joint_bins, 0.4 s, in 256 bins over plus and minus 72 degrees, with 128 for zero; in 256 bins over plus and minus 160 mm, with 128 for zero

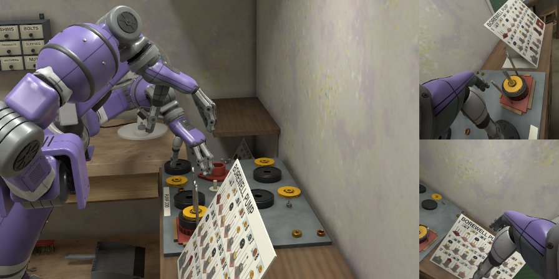R joints 37 122 50 113 118 -88 45, 379 -243 393, 0 0 -100, 100 0 0, 96, tips 15 -12 123, 21 106 124, 4 106 125, -13 107 122. L joints 130 66 -76 138 84 -70 36, 414 123 152, 0 0 -100, -76 64 0, 96, tips 15 12 123, 24 -106 124, 6 -106 126, -10 -40 66. Torso joints 298. Base. Camera 344 -1233 707, 9 94 -33, 99 -10 -3

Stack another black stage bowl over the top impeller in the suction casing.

128 128 128 128 128 128 128 255 128 128 128 128 128 128 128 128 128 128 128 128 109 149 122 125 129 149 89 255 128 128 128 128 128 128 128 128 128 128 128 128 128 128 128 128
